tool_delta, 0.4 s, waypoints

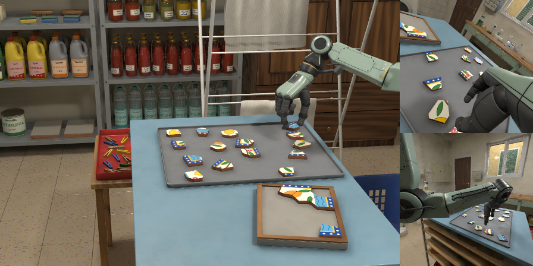R 308 685 1702, 3 100 -9, -89 -1 -45, 21, tips 19 28 149, 20 84 150, 8 52 90, -14 48 80. Base. Camera 758, 0 39 92, 100 -1 0

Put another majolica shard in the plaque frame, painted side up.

R470469512500500508499t500500500i499500500m500500500r500500499
